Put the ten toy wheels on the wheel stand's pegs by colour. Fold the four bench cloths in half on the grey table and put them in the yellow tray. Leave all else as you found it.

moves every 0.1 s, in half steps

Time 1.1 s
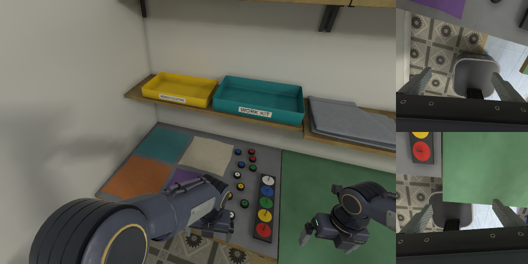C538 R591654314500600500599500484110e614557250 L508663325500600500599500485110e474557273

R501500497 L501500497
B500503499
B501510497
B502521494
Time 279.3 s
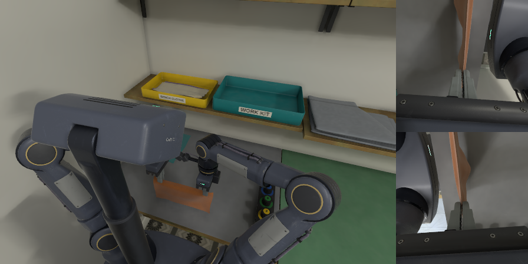C538 R508668368498600495532505595002e562594315 L463668383498600495468494405003e402587343

hold
hold
R501502502498500501500 L501502502
R502506506496500502500 L502506506498500501500
R505512511494500502500 L503512512494500502500
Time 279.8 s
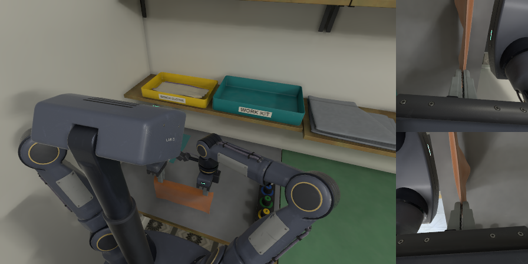C538 R508669369497600493532507595002e563595317 L463669384498600493468493406003e403587344

R505516517494500502500 L505516517493500503500
R507520521493500503500 L509520522494500502500
R508522525492500501500 L511522526494500502500
R509524527490500502500 L509522527491500504500
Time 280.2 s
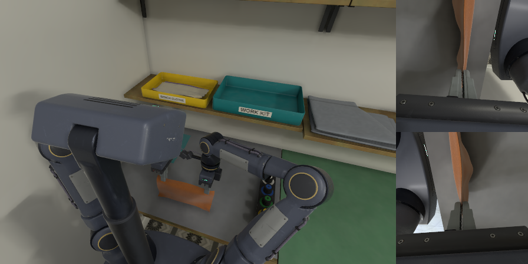C538 R510673374496599487532513594002e566598325 L465673389496599488468487406003e411585349

R509522527491500504500 L509522527489500505500
R509522527489500505500 L509522527488500503500
R509520527491500504500 L509520527490500502500e549502529
R510522528490500502500 L510522528493500503500
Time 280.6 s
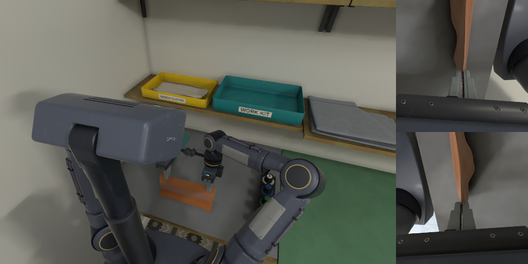C538 R512678380493598479531522592002e568604334 L467678395493598480469479408003e421586355

R510522528492500501500 L510522528493500503500
R509520527493500503500 L509520527491500504500
R509520527491500504500 L509520527491500504500
R511520526491500504500 L509520527491500504500
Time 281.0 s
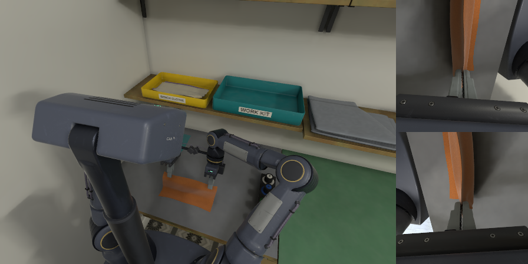C538 R514683386491596473531529591002e569609342 L469683401490596473469472409003e431588363

R510520528491500504500 L510522528490500502500
R510520528490500502500 L510520528490500502500
R509520527490500502500 L507520527491500504500
R509520527491500504500 L510520528491500504500
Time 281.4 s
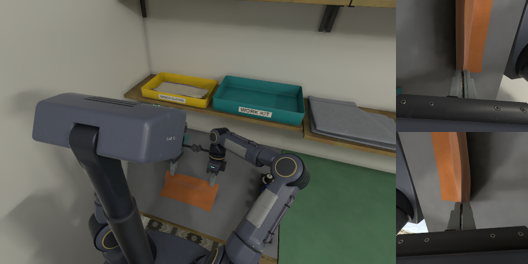C538 R516688393488593465530536588002e569616350 L471688408488593466470464412003e438592371

R509520527491500504500 L510520528491500504500
R510520528490500502500 L510520528491500504500
R510520528490500502500e497542538 L510520528488500503500
R510520528491500504500e497540534 L510518528490500502500
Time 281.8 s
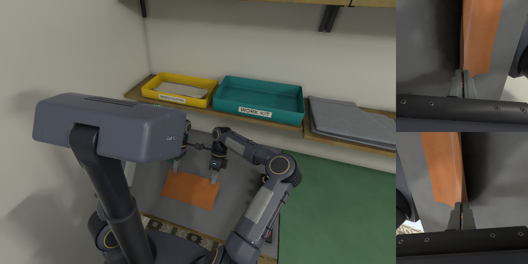C538 R519692399486590459529544585002e568623357 L474692414486590458471456415003e445599380

R510520528491500504500e492538534 L510520528491500504500
R510518528493500503500 L510518528493500503500
R511518530492500501500 L509520531493500503500
R511518530492500501500 L509518531494500502500
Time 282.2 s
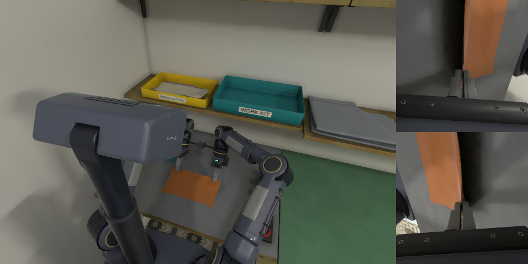C538 R521696406484587453528550582002e566630364 L476696421484587453472451418003e450606388

R511518530494500502500 L511518530493500503500
R509516527494500502500 L509514527494500502500
R508512520494500502500 L507512521494500500500
R504508516496500502500 L504510516
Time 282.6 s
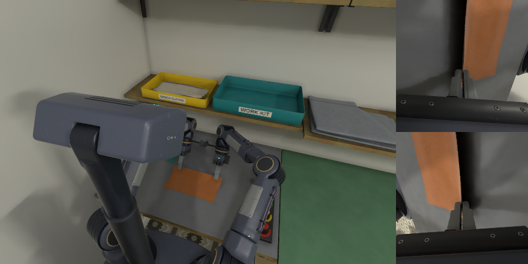C538 R523700411482584449527554580002e563636369 L478700427483584449473446420003e454614394

R502506510 L504506509498500501500
R502502504 L502502504
hold
hold
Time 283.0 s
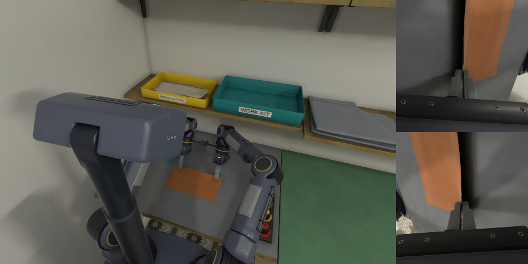C538 R523700412482584449527554580002e562638370 L478700428483584449473446420003e454617395

R499498498498500501500
R499498498498500501510 L499498498500500500510
R498498494497500499508 L498498494498500501508
R496498491499500498517 L497498493498500501517
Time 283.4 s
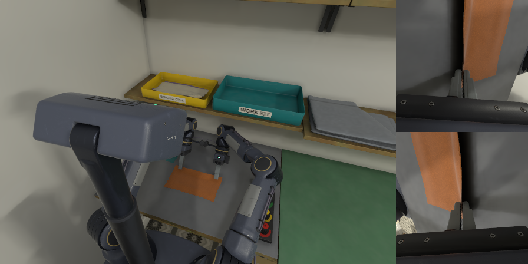C538 R523700412482583448527555579002e561638370 L478700427482584448473445421003e454617395

R496496491 L496496491
R497494493500500500524 L496494491500500500521
R498494494 L500494494
R498496496500500500528 L499496498500500500518
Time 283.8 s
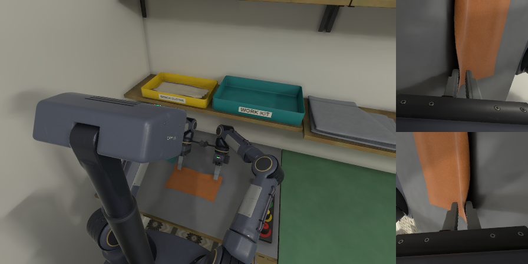C538 R523699411483584448527555579020e562637370 L478699426482584448473445421013e454616395

R501496502 L501496502
R503496507 L502496506
R505498511 L505498511
R505498513 L504498516
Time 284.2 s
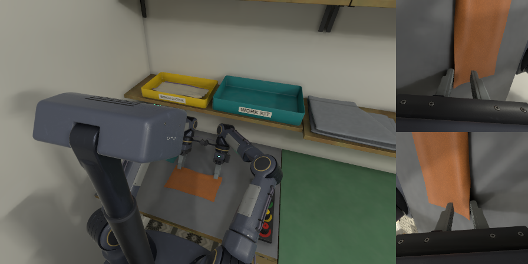C538 R523699413482584448527555579030e561638371 L478699428482584448473445421031e454617395

R504500514 L504498514
R503500512 L503500512
R502498510 L504500509
R502498506 L502498506
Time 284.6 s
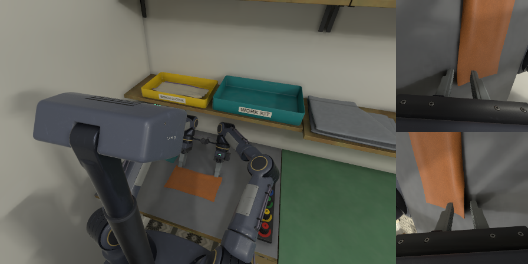C538 R524699416482584448527555579030e559639372 L479699431482584448473445421031e455619397

R501498502 L501498502
hold
hold
R499500498
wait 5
R498498496506500500505 L498498496507500497505e504488490
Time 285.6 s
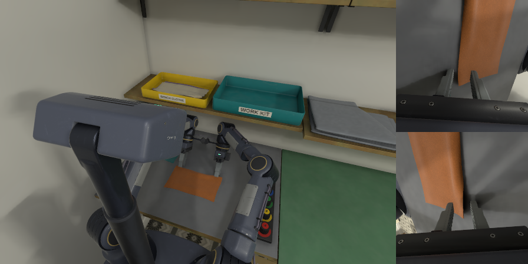C538 R524699416483584448527555579030e559639372 L479699431482584448473445421031e455620397

R498498494514500496512 L497498493514500496512e498472479
R497496488521500493500 L498498490521500493500e488458470
R496498486525500492518 L497500488525500492518
R496500486527500491500 L495500489527500491500
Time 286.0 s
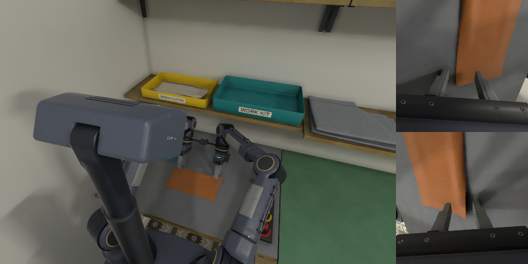C538 R524699414486590460529543586045e563633367 L479699429486591460471458414049e453611391

R495502489527500491500 L497502488527500491500
R496504491527500491500 L496504491527500491500
R497506493527500491500e518474471 L497504493527500491500
R498506494525500492500 L498506496527500491500
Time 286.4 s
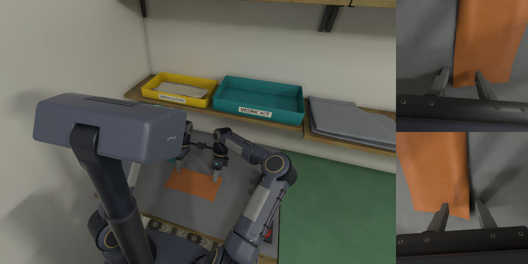C538 R523700412493597478531523592048e567625360 L478700428492597478469477408049e448602383

R498506494523500493500 L498506496523500493500
R498508496521500493500 L498508496520500492500
R498506496517500495500 L498506496517500493500
R498504496511500495500 L499504498514500496500
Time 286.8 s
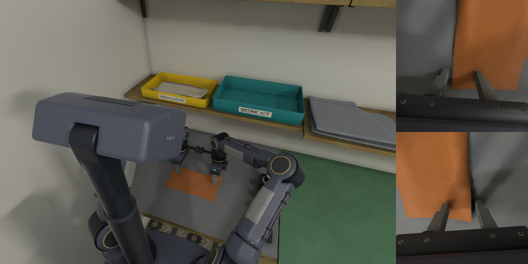C538 R523702412497600493532507595048e568620355 L478702427498600493468493405049e445597378

R501504497509500496500 L500504500510500498500
hold
hold
hold
